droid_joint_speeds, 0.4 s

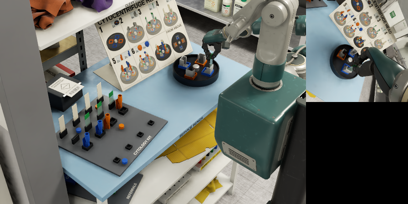R joints 91 92 -102 113 63 -41 19, 491 -405 123, 12 -16 -98, 97 21 8, 0, tips 15 39 124, 24 51 126, 6 52 125, -10 42 57, -22 42 52. Torso joints 692. Base. Camera -343 834 1113, 52 -56 -64, -74 -68 0

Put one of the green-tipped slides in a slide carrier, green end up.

[-0.03, -0.01, 0.00, -0.21, 0.49, 0.13, -0.34, 1.00, 0.000, 0.000, 0.000, 0.000, 0.000, 0.000, 0.000, 0.000, 0.000, 0.000, 0.000, 0.000, 0.000, 0.000, 0.000, 0.000, 0.000, 0.000, 0.000]
